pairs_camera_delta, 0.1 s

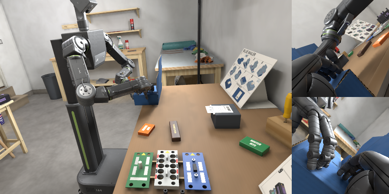R 12 -16 1186, 18 70 69, 16 -71 68, 49, tips 13 9 105, 18 70 105, 3 70 105, -10 71 102, -22 70 93. L -67 -9 1218, 47 88 -11, -49 36 79, 75, tips 13 5 105, 17 -83 105, 3 -83 105, -10 -84 102, -24 -83 88. Base. Camera 1360, -10 -92 -38

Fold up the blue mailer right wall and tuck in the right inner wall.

R: position x=+0 y=+1 z=+0 rotation rx=-0.1 ry=+0.0 rz=+0.1 grip=+1 thumb thumb_x=+0 thumb_y=+0 thumb_z=+0 index index_x=+0 index_y=+0 index_z=+0 middle middle_x=+0 middle_y=-1 middle_z=+1 ring ring_x=+0 ring_y=+0 ring_z=+0 little little_x=-1 little_y=+3 little_z=-1 | L: position x=-1 y=-8 z=+1 rotation rx=+2.9 ry=-1.7 rz=+2.2 grip=-5 thumb thumb_x=+0 thumb_y=+0 thumb_z=+0 index index_x=+0 index_y=+3 index_z=+1 middle middle_x=+1 middle_y=+7 middle_z=+0 ring ring_x=+0 ring_y=+1 ring_z=+0 little little_x=+0 little_y=+0 little_z=+0 | base forward=+0 left=+0 turn_left=+0.0
